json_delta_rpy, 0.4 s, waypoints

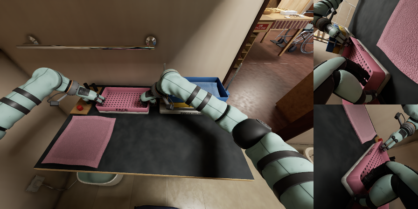R 605 72 45, 31 0 -95, 0 100 0, 18, tips 13 24 105, 18 54 105, 4 55 105. L 605 327 45, 31 0 -95, 0 100 0, 19, tips 13 -24 104, 18 -55 105, 3 -55 105. Base. Head 3 32. Camera 232 7 470, 66 4 -75, 5 -100 -1

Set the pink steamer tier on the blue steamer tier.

{"right": {"grip": 0.06, "thumb": {"thumb_x": 0.1, "thumb_y": 7.1, "thumb_z": 0.0}, "index": {"index_x": 0.0, "index_y": -7.5, "index_z": 0.0}, "middle": {"middle_x": 0.0, "middle_y": -8.2, "middle_z": 0.0}}, "left": {"position": {"x": 0.0, "y": 0.0, "z": 0.1}, "grip": 0.09, "thumb": {"thumb_x": 0.1, "thumb_y": -5.0, "thumb_z": 0.0}, "index": {"index_x": 0.0, "index_y": 7.5, "index_z": 0.0}, "middle": {"middle_x": 0.0, "middle_y": 7.7, "middle_z": 0.0}}, "base": {"forward": 0.0, "left": -0.1, "turn_left": 0.0}, "head": {"pan": 0.0, "tilt": -0.1}}
